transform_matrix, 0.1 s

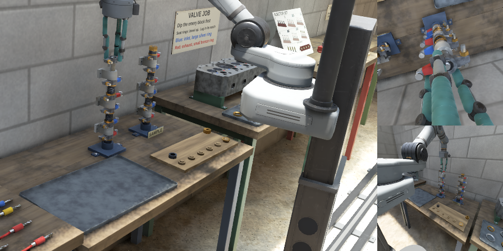R 668 -26 358, 1 -1 -100, -27 96 -2, 39. Base. Camera -172 1478 812, 31 -87 -37, -92 -38 12
matrix: -0.963 -0.268 0.013 0.668 -0.268 0.963 -0.013 -0.026 -0.009 -0.016 -1.000 0.358; gripper: 0.039
base: 0.000 0.000 0.000

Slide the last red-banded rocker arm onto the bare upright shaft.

matrix: -0.963 -0.268 0.014 0.668 -0.269 0.963 -0.011 -0.026 -0.010 -0.015 -1.000 0.341; gripper: 0.035
